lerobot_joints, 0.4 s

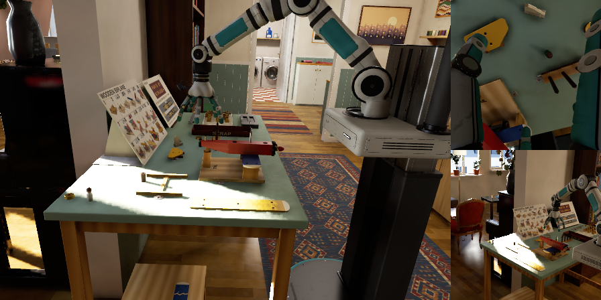R joints 20 38 85 0 57 147, 634 -206 148, 0 0 -100, -97 -22 0, 158, tips 0 -89 147, 111 -36 131, 52 72 147, -52 72 147, -112 -36 129. Torso joints 709. Base. Camera 567 1034 455, -3 -94 -34, -100 2 4
{"j1.pos": 19.8, "j2.pos": 38.0, "j3.pos": 85.2, "j4.pos": 0.0, "j5.pos": 56.6, "j6.pos": 147.3, "grip.pos": 100, "thumb_x.pos": 0.0, "thumb_y.pos": -89.3, "thumb_z.pos": 147.0, "index_x.pos": 111.0, "index_y.pos": -36.2, "index_z.pos": 130.9, "middle_x.pos": 52.3, "middle_y.pos": 72.4, "middle_z.pos": 146.7, "ring_x.pos": -52.4, "ring_y.pos": 72.0, "ring_z.pos": 146.6, "little_x.pos": -112.3, "little_y.pos": -36.4, "little_z.pos": 128.9, "t1.pos": 709.1, "forward.pos": 0.0, "left.pos": 0.0, "turn_left.pos": 0.0}

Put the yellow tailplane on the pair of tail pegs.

{"j1.pos": 18.8, "j2.pos": 39.1, "j3.pos": 83.3, "j4.pos": 0.0, "j5.pos": 57.5, "j6.pos": 130.9, "grip.pos": 84, "thumb_x.pos": 0.0, "thumb_y.pos": -73.4, "thumb_z.pos": 146.3, "index_x.pos": 113.1, "index_y.pos": -36.9, "index_z.pos": 128.8, "middle_x.pos": 43.0, "middle_y.pos": 59.7, "middle_z.pos": 146.1, "ring_x.pos": -43.2, "ring_y.pos": 59.6, "ring_z.pos": 146.0, "little_x.pos": -112.4, "little_y.pos": -36.5, "little_z.pos": 128.9, "t1.pos": 709.1, "forward.pos": 0.1, "left.pos": 0.0, "turn_left.pos": 0.0}
